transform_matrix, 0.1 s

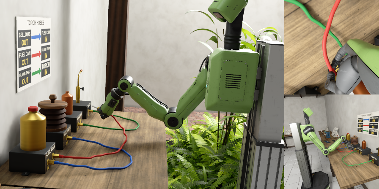R 620 -302 93, 61 -68 -40, 18 61 -77, 0, tips 18 35 106, 20 56 108, 7 45 63, -10 43 55. Base. Camera 256 1409 558, 9 -97 -21, -99 -11 6
matrix: -0.768 0.181 0.615 0.620 -0.402 0.611 -0.682 -0.302 -0.499 -0.771 -0.396 0.093; gripper: 0.000; thumb: 0.018 0.035 0.106; index: 0.020 0.056 0.108; middle: 0.007 0.045 0.063; ring: -0.010 0.043 0.055
base: 0.000 0.000 0.000

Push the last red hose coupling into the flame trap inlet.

matrix: -0.772 0.164 0.614 0.621 -0.412 0.607 -0.679 -0.301 -0.484 -0.778 -0.401 0.088; thumb: 0.019 0.049 0.098; index: 0.021 0.044 0.100; middle: 0.007 0.044 0.063
